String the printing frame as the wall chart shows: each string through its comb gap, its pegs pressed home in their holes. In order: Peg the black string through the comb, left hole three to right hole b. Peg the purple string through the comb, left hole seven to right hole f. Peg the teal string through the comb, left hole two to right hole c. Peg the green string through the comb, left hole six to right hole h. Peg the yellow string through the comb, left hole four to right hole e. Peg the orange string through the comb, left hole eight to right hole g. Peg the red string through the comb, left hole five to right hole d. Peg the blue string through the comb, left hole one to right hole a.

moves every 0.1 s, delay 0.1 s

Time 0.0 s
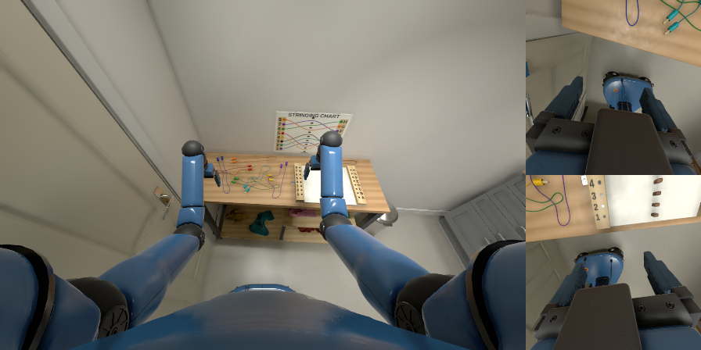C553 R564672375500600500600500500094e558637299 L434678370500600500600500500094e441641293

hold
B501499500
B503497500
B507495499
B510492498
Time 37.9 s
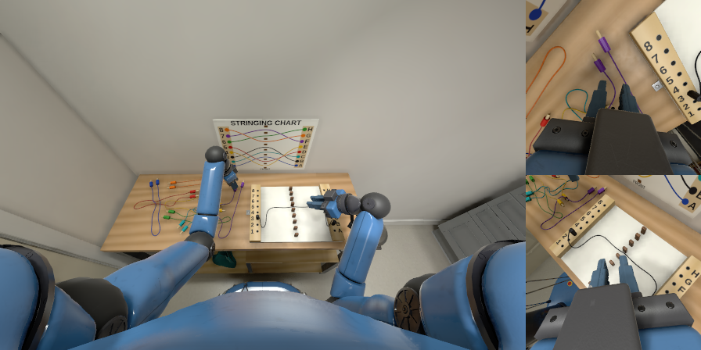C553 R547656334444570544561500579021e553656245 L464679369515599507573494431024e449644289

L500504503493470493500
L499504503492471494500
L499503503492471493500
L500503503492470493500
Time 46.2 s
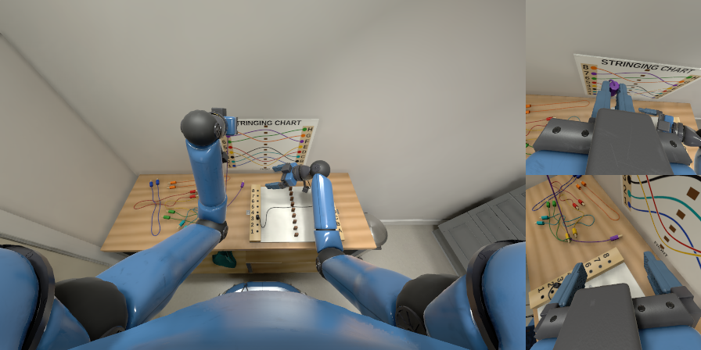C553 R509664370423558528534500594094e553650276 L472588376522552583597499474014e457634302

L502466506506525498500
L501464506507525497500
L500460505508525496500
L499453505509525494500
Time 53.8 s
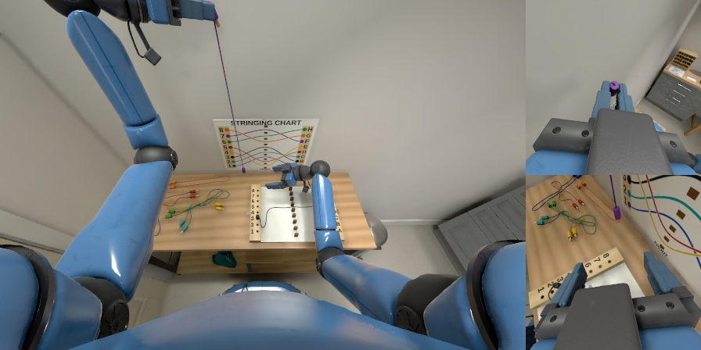C553 R509664370423558528534500594094e553650276 L472524382580520557558500418014e428589330

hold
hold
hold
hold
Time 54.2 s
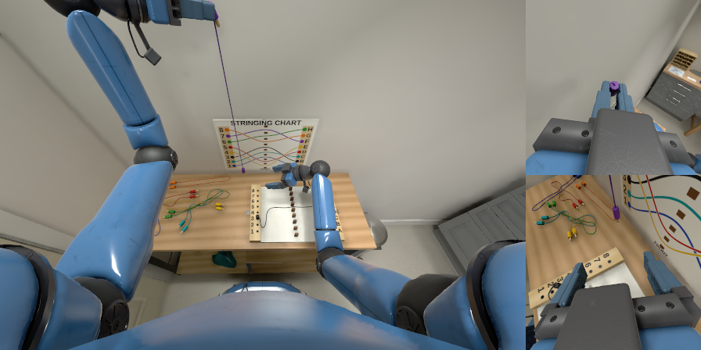C553 R509664370423558528534500594094e553650276 L472524382580520557558500418014e428589330

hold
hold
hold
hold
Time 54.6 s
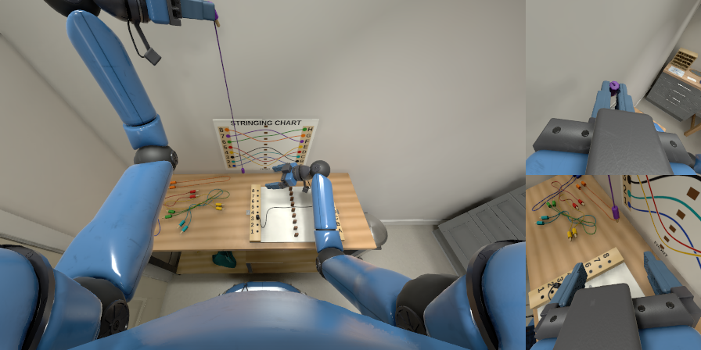C553 R509664370423558528534500594094e553650276 L472524382580520557558500418014e428589330

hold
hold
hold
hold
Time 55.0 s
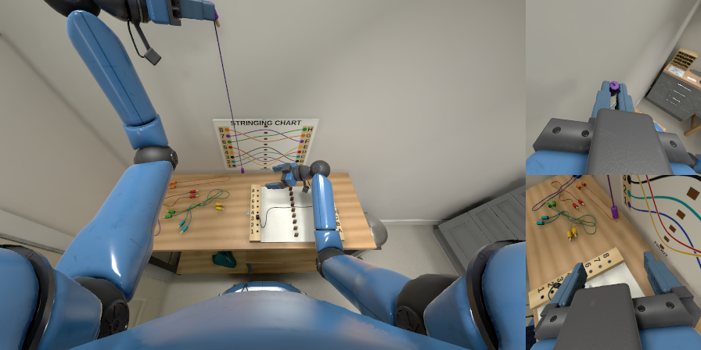C553 R509664370423558528534500594094e553650276 L472524382580520557558500418014e428589330

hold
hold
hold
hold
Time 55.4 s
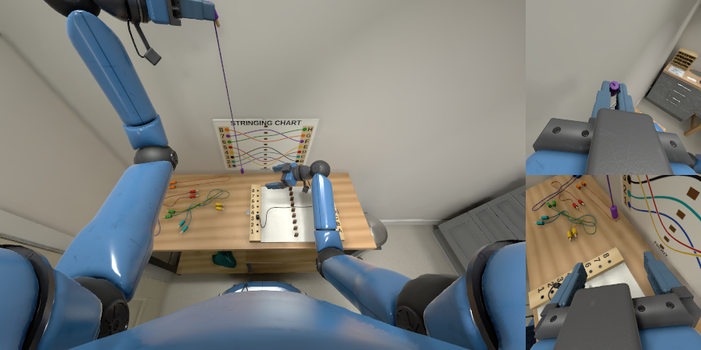C553 R509664370423558528534500594094e553650276 L472524382580520557558500418014e428589330

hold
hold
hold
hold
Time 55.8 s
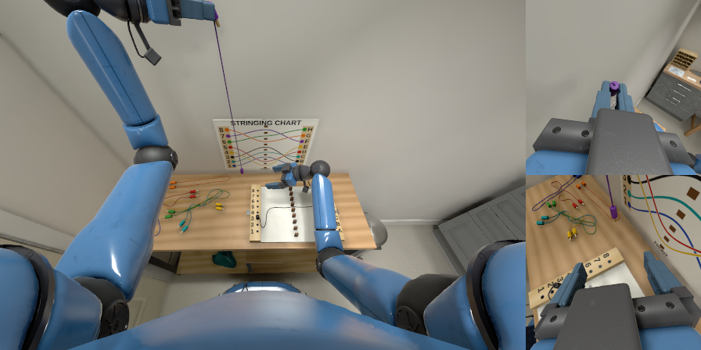C553 R509664370423558528534500594094e553650276 L472524382580520557558500418014e428589330

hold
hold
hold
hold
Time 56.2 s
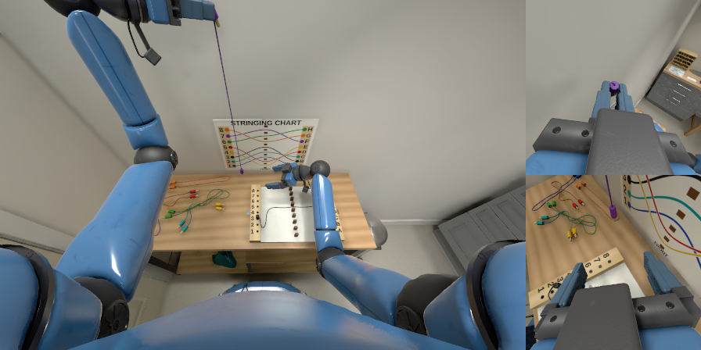C553 R509664370423558528534500594094e553650276 L472524382580520557558500418014e428589330

R489503504500500500468
R478506508
R468507512
R462509515
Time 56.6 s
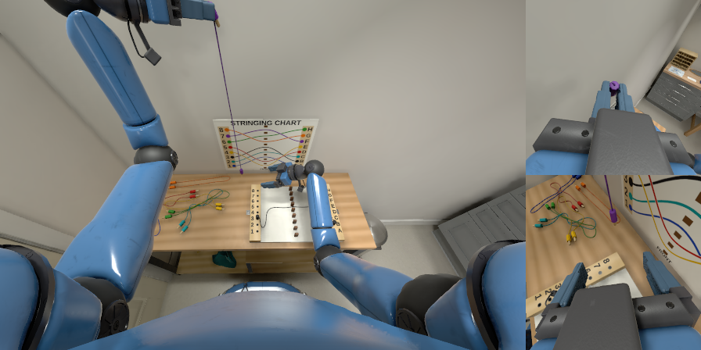C553 R500666374423557528534501594077e550649279 L472524382580520557558500418014e428589330

R458510516
R457509516
R461507515
R466505513
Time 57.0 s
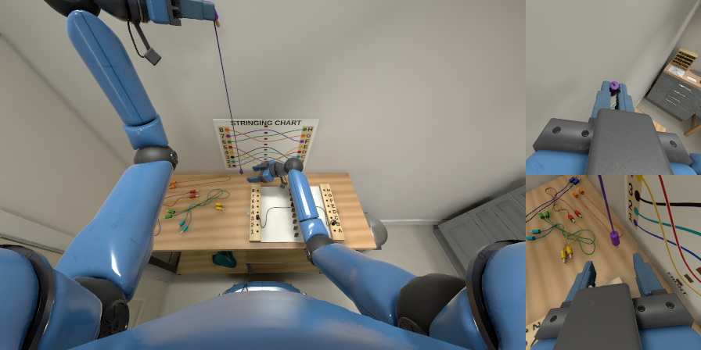C553 R480671382423558528534501594062e544645287 L472524382580520557558500418014e428589330

R474503510
R482502507
R490501503
hold
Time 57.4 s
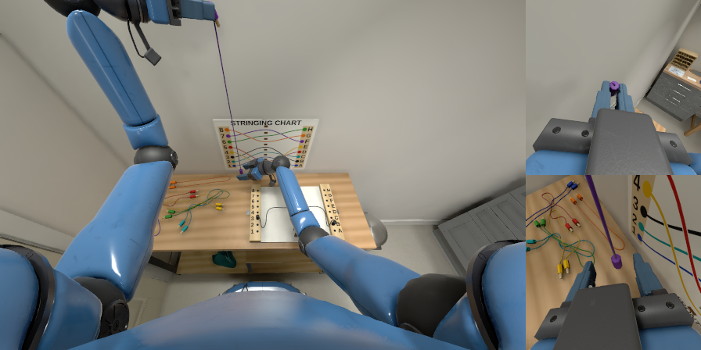C553 R473672384423558528534500594062e540642291 L472524382580520557558500418014e428589330

hold
hold
hold
R499500502501500500460
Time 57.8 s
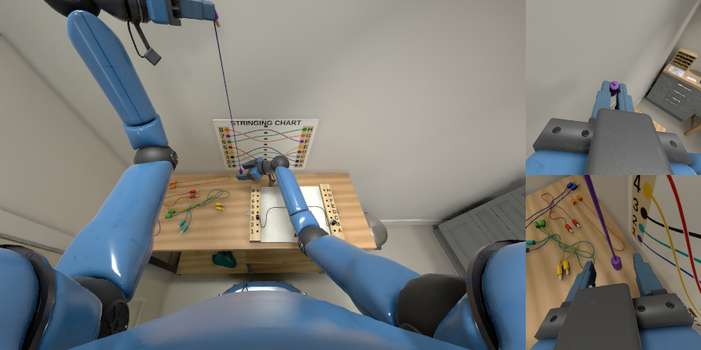C553 R473672384423557528534500594062e540642291 L472524382580520557558500418014e428589330

R499500504501500500460
R499499503500500500460
hold
R500500500500500500460
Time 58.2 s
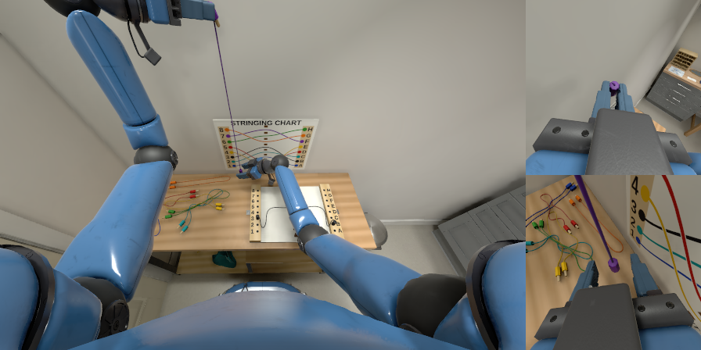C553 R472672385423557528534500594039e539641292 L472524382580520557558500418014e428589330

R501500500500500500461
hold
hold
hold
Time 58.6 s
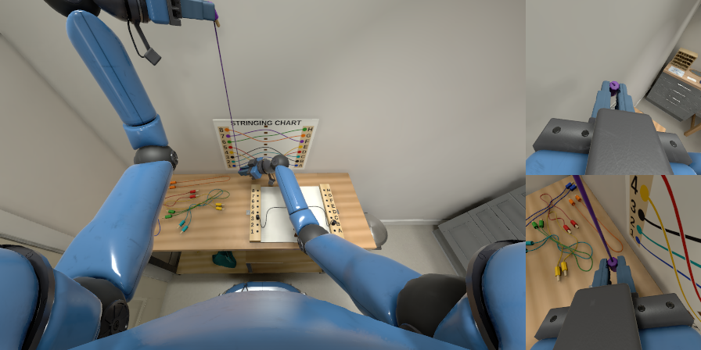C553 R473672386423557528534500594014e539641292 L472524382580520557558500418014e428589330

hold
R509488497500502500500 L501513498499499501500
R519476495500503500500 L502527495498499503500
R529468492500504500500 L503537493497498504500
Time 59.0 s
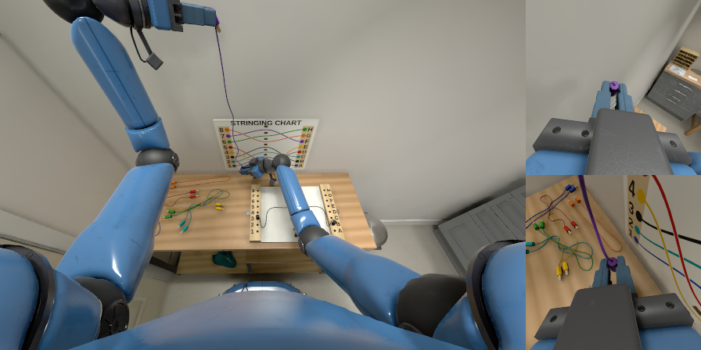C553 R478665384424557531538500593014e541643290 L472532381578524557559500419014e429594329

R537463491500506501500 L503544491496498505500
R544463489500507501500 L504548490496498505500
R548465488500507500500 L504550490496497505500
R552469489499507500500 L504551490495497506500
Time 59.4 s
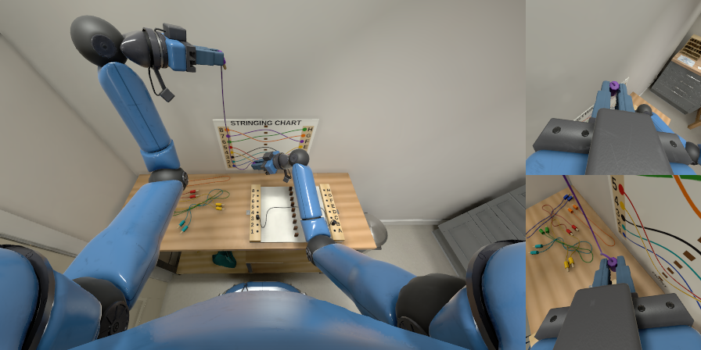C553 R495651380427557538546500589014e548647284 L473551377574531559562500422014e433609322

R554472489499507500500 L504552490495498506500
R556476489500507500500 L505552491495498505500
R558480490500506500500 L505552492496497505500
R560484490500506500500 L505553492496497505500
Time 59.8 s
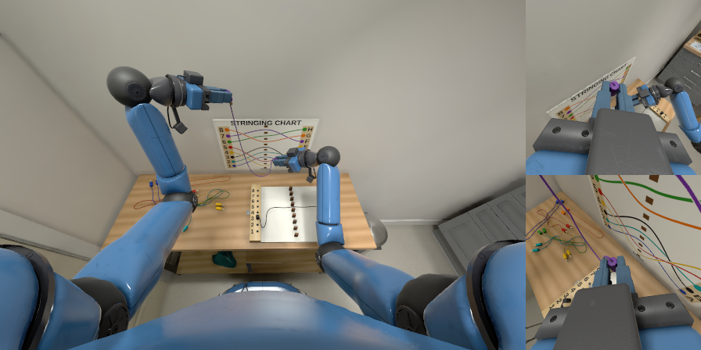C553 R520640375432557546556500583014e555648280 L475574373569541559565500424014e438625312

R561487491500507500500 L505553492496497505500
R561490493500507500500 L504554493496498505500
R562494494500506500500 L504555494496498505500
R563498495500505500500 L504556495496498504500
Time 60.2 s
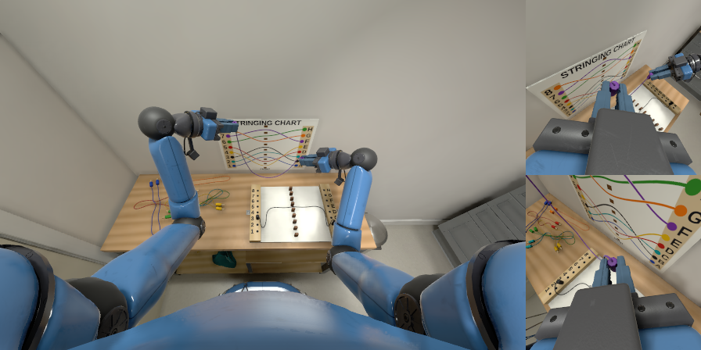C553 R547636371437557552564500577014e564649278 L477599370564550559568500427014e442639297

R563501496500505500500 L504556496496498503500
R561504497500505500500 L505556497497498503500
R560506498500504500500 L505555498497498503500
R553507499499503499500 L503550498498498502500
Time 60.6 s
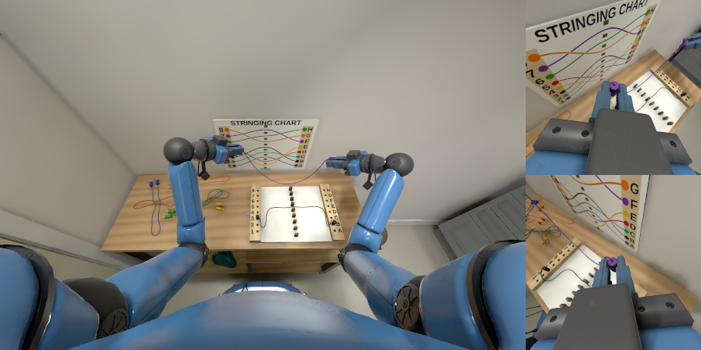C553 R577638369440557557569500572014e574647279 L480626369559556558570500429014e445649280

R545507500 L502543499499499502500
R535506500500501500500 L502533499
R525505500 L501525499
R513503500500501499500 L500513499
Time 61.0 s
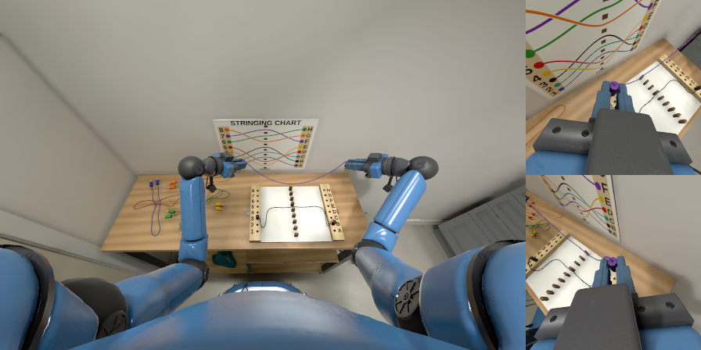C553 R590641369441557557570501572014e581644280 L480639369558557558571500429014e445652269

R504500500
hold
hold
L500500500
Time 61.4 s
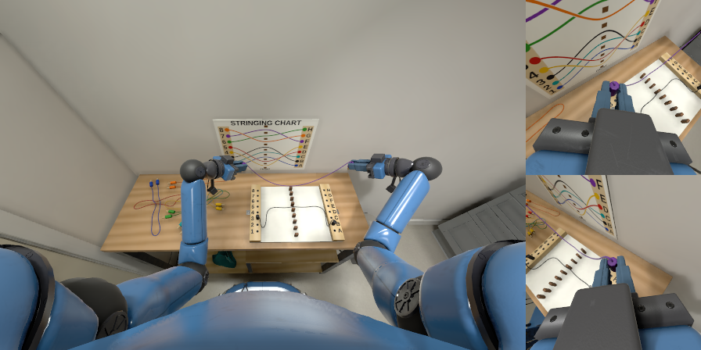C553 R592641369442558558570500571014e582644280 L480640368558557558571500429014e445652269

hold
hold
hold
hold
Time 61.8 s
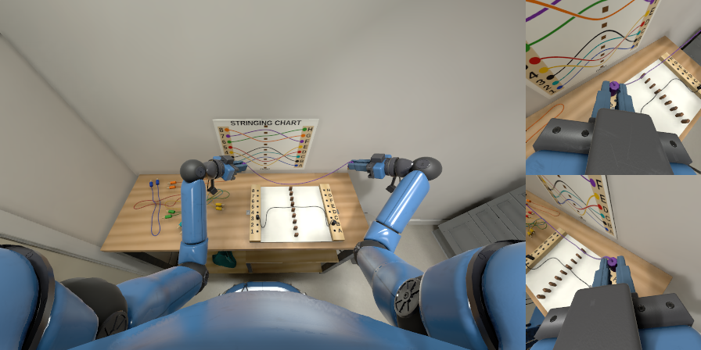C553 R592641369442558558570500571014e581644280 L480641368558557558571500429014e445652269

hold
hold
hold
hold
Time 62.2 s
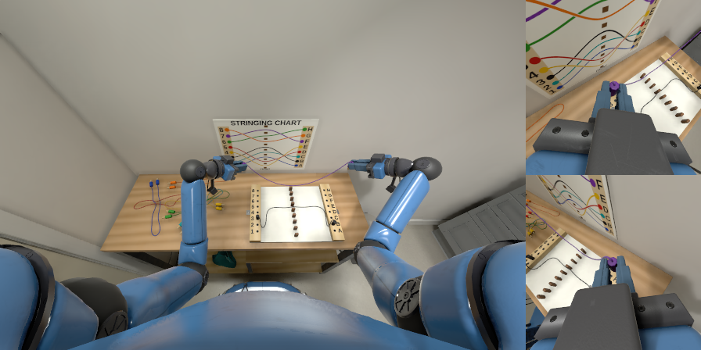C553 R592641369442558558570500571014e581644280 L480641368558557558571500429014e445652269

hold
hold
hold
hold
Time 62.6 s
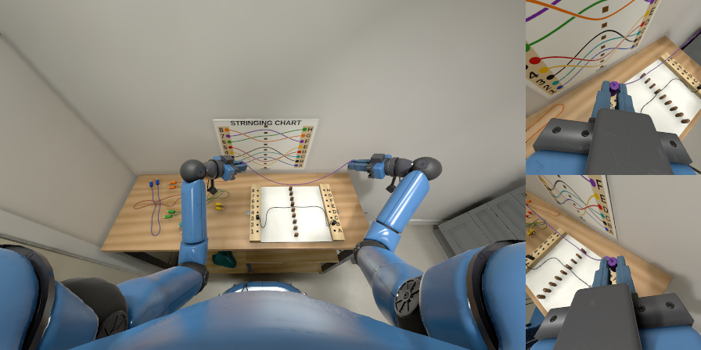C553 R592641369442558558570500571014e581644280 L480641368558557558571500429014e445652269

hold
R497512500 L503512501
R494526500500499501500 L507525501499501500500
R487535499500498501500 L513534500499502500500
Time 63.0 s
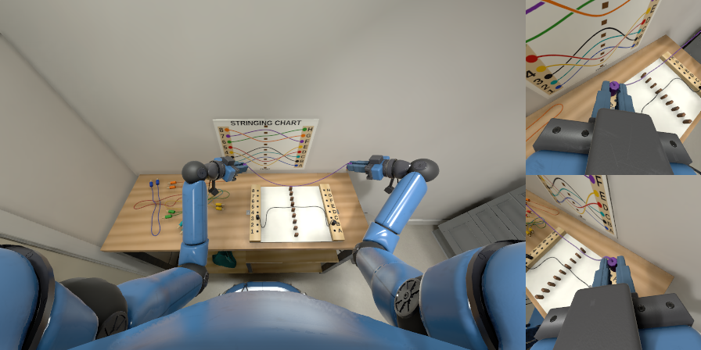C553 R590646369441557557570500572014e580645278 L482646369558558557570500429014e446653267

R480537499500497500500 L520538499500504500500
R469532498500495500500 L531533499500506500500
R459525496501493500500 L540525499500509500500
R455522493501491499500 L544522498500512500500
